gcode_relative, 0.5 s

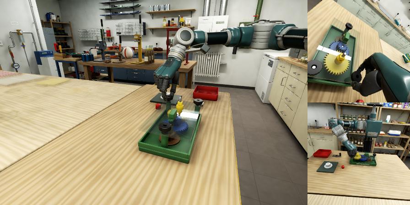R 547 -211 88, 1 0 -100, 31 95 0, 12, tips 16 28 124, 15 66 125, 6 45 63, -10 43 56, -22 41 51. Base. Camera 384 331 290, 35 -86 -37, -93 -38 -1

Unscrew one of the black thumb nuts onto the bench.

G91 G1 X0.2 Y0.4 Z-0.9 A-0.2 B-0.5 C62.1 S0.0
